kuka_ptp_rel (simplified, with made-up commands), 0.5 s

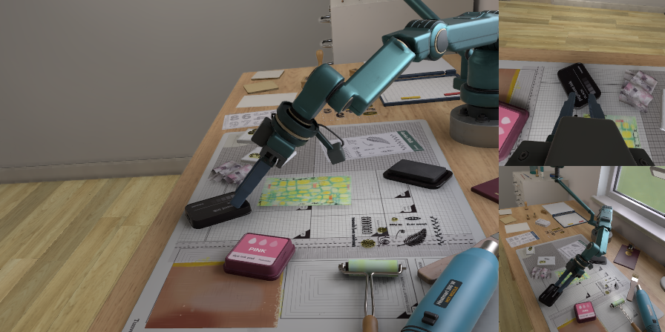R joints -21 76 35 -41 49 73, 536 47 35, 55 -32 -77, -50 -86 0, 25. Camera 712 775 412, -24 -88 -40, -94 31 -12

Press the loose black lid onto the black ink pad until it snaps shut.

PTP_REL {A1 5.22, A2 -4.29, A3 1.36, A4 16.38, A5 -7.58, A6 -31.34}
